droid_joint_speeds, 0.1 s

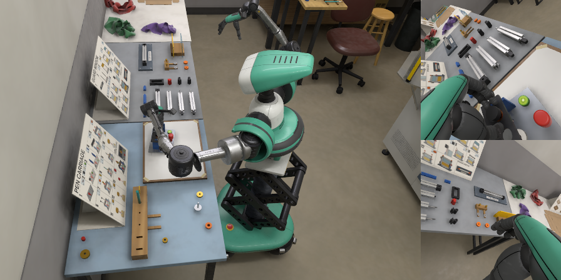R joints 126 93 -71 105 -87 98 -168, 404 -459 329, -1 1 -100, 100 0 -1, 96, tips 15 -12 123, 21 106 124, 4 106 125, -13 107 122, -28 104 102. L joints 105 52 -94 97 111 -57 -32, 539 120 97, 0 0 -100, -33 94 0, 30, tips 16 -25 125, 24 -69 125, 6 -69 126, -10 -41 62, -21 -40 58. Torso joints 198. Base. Camera -90 1158 1286, 22 -64 -73, -92 -38 6

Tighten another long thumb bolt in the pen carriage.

[0.00, 0.00, 0.00, 0.00, 0.00, 0.00, 0.00, 0.00, 0.000, 0.000, 0.000, 0.000, 0.000, 0.000, 0.000, 0.000, 0.000, 0.000, 0.000, 0.000, 0.000, 0.000, 0.000, 0.35, 0.11, -0.37, 0.70, -1.65, 0.15, 2.92, 0.69, 0.000, 0.000, 0.000, 0.000, 0.000, 0.000, 0.000, 0.000, 0.000, 0.000, 0.000, 0.013, 0.000, 0.000, 0.000, 0.000, 0.000, 0.000, 0.00]
